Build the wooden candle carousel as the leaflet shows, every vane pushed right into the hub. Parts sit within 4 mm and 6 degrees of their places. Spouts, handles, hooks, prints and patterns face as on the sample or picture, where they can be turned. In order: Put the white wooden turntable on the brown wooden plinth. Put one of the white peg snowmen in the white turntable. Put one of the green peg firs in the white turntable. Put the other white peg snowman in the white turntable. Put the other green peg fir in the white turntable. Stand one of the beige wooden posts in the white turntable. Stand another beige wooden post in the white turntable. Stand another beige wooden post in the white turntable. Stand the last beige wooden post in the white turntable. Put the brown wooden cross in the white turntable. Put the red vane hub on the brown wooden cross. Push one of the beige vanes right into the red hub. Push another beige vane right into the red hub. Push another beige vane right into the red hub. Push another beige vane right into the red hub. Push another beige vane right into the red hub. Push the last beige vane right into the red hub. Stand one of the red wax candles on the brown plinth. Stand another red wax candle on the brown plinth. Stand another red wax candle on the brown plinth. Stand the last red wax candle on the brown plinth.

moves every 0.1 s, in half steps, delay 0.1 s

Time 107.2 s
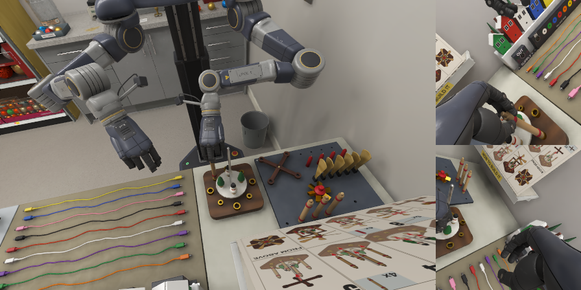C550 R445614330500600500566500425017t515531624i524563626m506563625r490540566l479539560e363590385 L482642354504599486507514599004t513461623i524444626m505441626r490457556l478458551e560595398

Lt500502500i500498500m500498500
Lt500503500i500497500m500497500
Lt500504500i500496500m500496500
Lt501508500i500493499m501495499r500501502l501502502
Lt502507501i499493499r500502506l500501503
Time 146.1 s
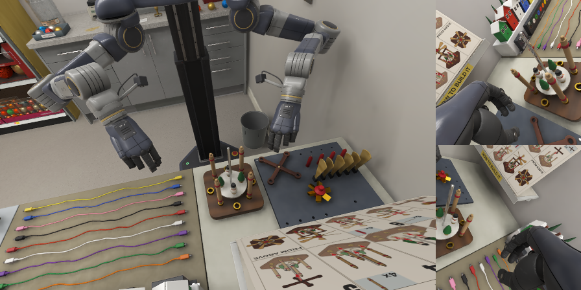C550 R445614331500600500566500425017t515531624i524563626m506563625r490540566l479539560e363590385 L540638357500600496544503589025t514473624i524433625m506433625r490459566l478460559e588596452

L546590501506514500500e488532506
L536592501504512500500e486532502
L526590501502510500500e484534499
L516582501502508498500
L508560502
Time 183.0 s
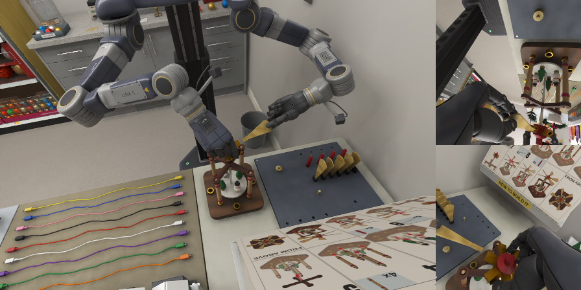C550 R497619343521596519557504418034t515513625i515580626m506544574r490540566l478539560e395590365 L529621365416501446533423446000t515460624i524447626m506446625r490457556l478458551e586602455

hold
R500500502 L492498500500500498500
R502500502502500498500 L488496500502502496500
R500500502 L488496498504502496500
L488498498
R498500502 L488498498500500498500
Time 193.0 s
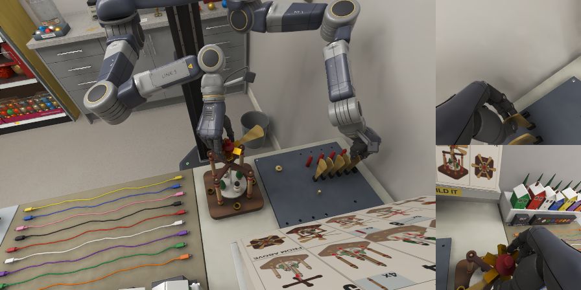C550 R496619343527596493459505409034t515513625i515580625m506543574r490541566l479539560e418586361 L604654354500600500402500482002t515463624i524446626m506445625r490460566l479461560e586571422

Lt500497499i500502500m500501499
Lt501491497i499503499m500502498r500500497l500500498
Lt501487495i498505498m500504497l501500497
Lt501488495i498505497
R496498502500498500500 L498496502t501488496i498507497m499507497r500500497l501499497
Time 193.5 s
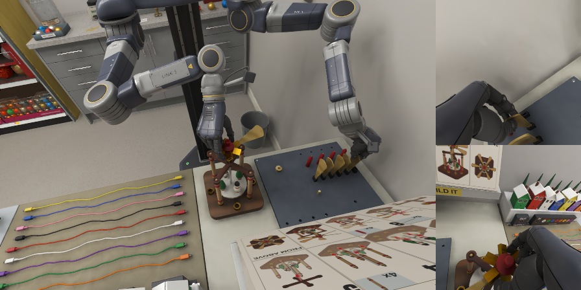C550 R497619343527596493459505409033t515514624i515580625m506543574r490541566l479539560e418586361 L604654354500600500402500482000t515461624i524447626m507447625r490460564l479461557e586571422

R496498502500494500500 L496484502
R498498502500490500500 L496468502r500500497l500500498e500482500
R498500502500480500500 L498454502r500500497l500500498e500470502
R496500500500472498500 L498442506
R496498500500466498500t500499500 L493434522r499500497l500499498
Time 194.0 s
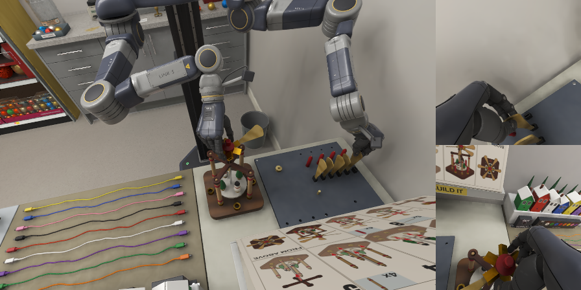C550 R497620343527596496470505405033t515514624i515580625m506543574r490541566l479539560e414586361 L604647355500600500402500482000t515461624i523448625m506447625r491460560l479460554e586565423

R498498500498464500500e462498501 L489428538
R498498502498462500500 L489428546
R498498502500462498500 L489434546500500502500r500499499l500499499
R498498502500462498500 L489452534500496510500e511496540
R498498498500464498500 L489470520499492518500
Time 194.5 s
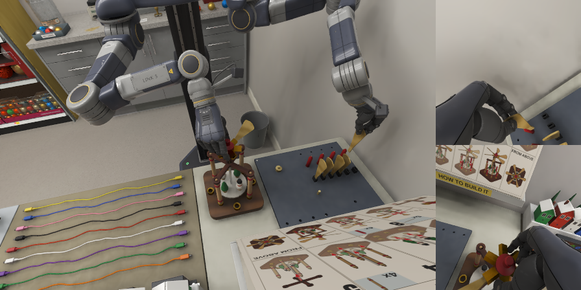C550 R497619343527596506505504400034t515513624i515580625m506543574r490541566l479539560e403587363 L602628365499600499402499482000t515461624i523448625m506447625r490459557l478459552e589556436

R500500498500464500500e468500505 L478484513499488526500r500499499l500499499e504502514
R500500500500462500500 L466488509499486530500e500494506
R498498502498462498500 L456490507499484534500e502506506
R496498500498464498500t499500500 L452490506497484534500r500498499e504516506
R498498500500466500500 L448494506497484534500e504518506
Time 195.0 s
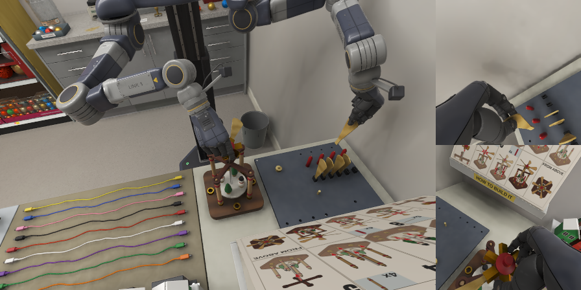C550 R497619343524596514539504408034t515513624i515580625m506543574r490541566l479539560e396587364 L593625367473596496409473470000t515461624i523448625m506447625r490458556l478458551e591557439

R500498502500468500500 L448496506497484534500e504520506
R498498502500476500500 L448496506497482534500e504522504
R498500502500486498500 L446496504497482536500e504524506
R498500502500494498500 L446496506497484536500
L444496506497484534500
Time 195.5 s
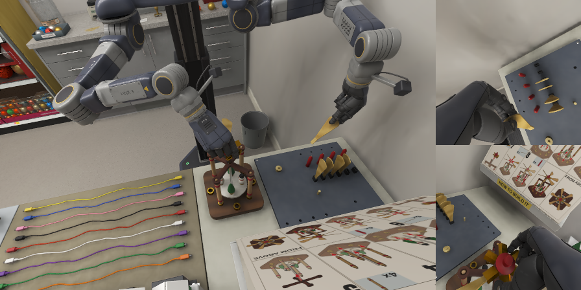C550 R497619343521596519558504418034t515513624i515580625m506543574r490541566l479539560e394588365 L580623368447584488426447458000t515461624i523448625m506447625r490457556l478458551e592562441

L442498506499484534500
L442498504499484534500
L444498504497484534500
L442498504497484534500e500538514
L442498504497484534500e501534520
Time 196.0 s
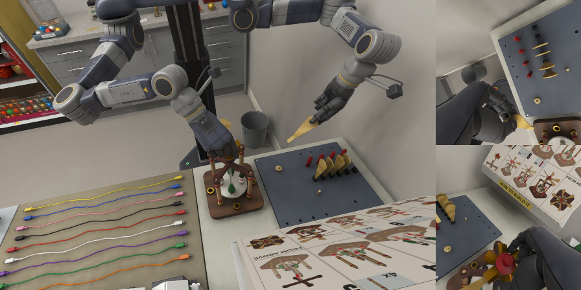C550 R497619343521596519558504419034t515513624i515580625m506543574r490541566l479539560e394588365 L562622368424560475457425450000t515461624i523448625m506447625r490457556l478458551e593573446

L442498504497482534500
L442500504497482534500
L442498504497484534500
L442500504497484534500
L442500502497484534500
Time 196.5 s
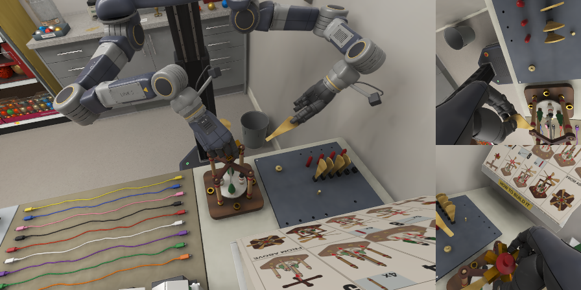C550 R497619343521596519558504419034t515513624i515580625m506543574r490541566l479539560e394588365 L548621368415536462488416448000t515461624i523448625m506447625r490457556l478458551e592583451

L442500500497484534500
L446500498497484534500e483552519
L454500495497486530500e482544515
L464502491497490524500
L472502489498494514500
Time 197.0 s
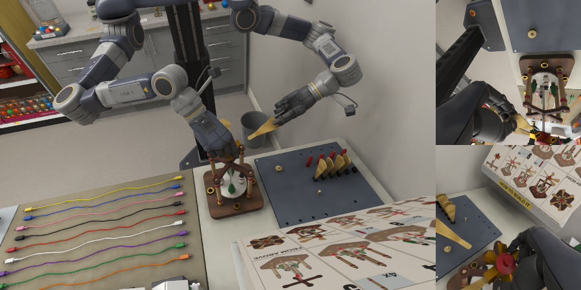C550 R497619343521596519558504419034t515513624i515580625m506543574r490541566l479539560e394588365 L533620366415506448525416451000t515461624i523448625m506447625r490457556l478458551e587600457

L478500491
L484498495
L492498500500500500500
L498498502
hold
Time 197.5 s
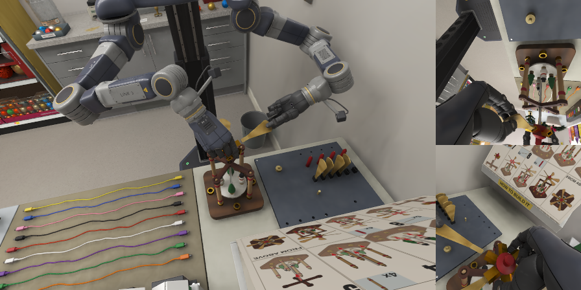C550 R497619343521596519558504419034t515513624i515580625m506543574r490541566l479539560e394588365 L529621364416502446529418452000t515461624i523448625m506447625r490457556l478458551e586601456

R498498502498500500500
R500500502496502498500 L494500502496498498500
R500500502494504496500 L492500502494498496500
R498500502496504496500 L490498500t501487496m500505498
R498498502 L490498500498498498500
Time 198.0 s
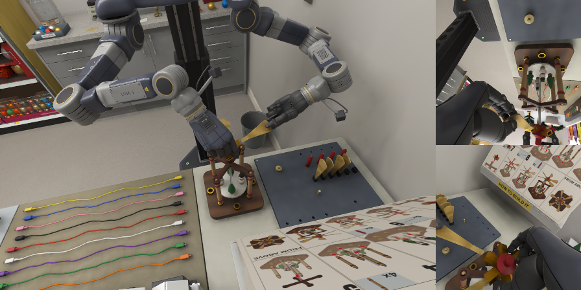C550 R497619343522596516557501418034t515513624i515580625m506543574r490541566l479539560e394589365 L529621364416502445528416454000t515461624i523448625m506447625r490457556l478458551e586602457

L490500498
R500498502 L492500496
R502500504 L490500496
L492498496
Rt501501500 L492498498
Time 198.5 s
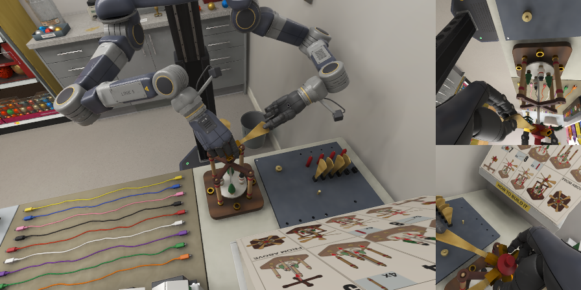C550 R498619343523596516556500417034t514513624i515580625m506543574r490541566l479539560e394589365 L527621363417502445528415455000t515460624i523447625m506447626r490457556l478458551e586602456

R500498506t502501500 L494498500
Ri501499500
Rt503501500
Lt502485494i498508497m499508496
Rt503501501 L492496500502500498500t504475488i497513494m499513493r500501501l501501501
R502498506t503501501 L490494498504500496500t505469484i496516493m498515491
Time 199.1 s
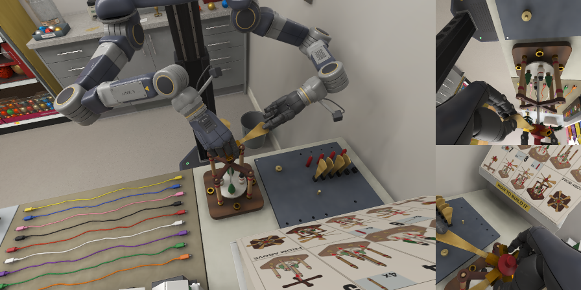C550 R498619343523596516556500417034t514513624i515581625m506543574r490541566l479539560e394589365 L526621363417502445528415455000t515460624i523447625m506447626r490457556l478458551e586602456

Ri501498501 Li496517492m498515491r499500500
R504498506t504502500 L492496498m496516491l500499499
R504500508 L490498496i499518492
R506500510 L486498494
R506500510 L484498493t502469484i495516493m500515492
